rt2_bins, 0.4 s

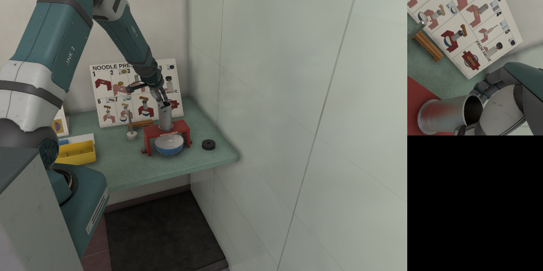R 671 -128 1027, 6 -30 -95, 98 19 0, 47, tips 15 15 124, 21 78 125, 4 77 125. Base. Camera -315 -331 1525, 84 3 -54, 5 -100 2

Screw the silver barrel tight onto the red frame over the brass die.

0 128 128 128 153 132 98 170 128 130 127 128 126 127 129 126 127 128 128 128
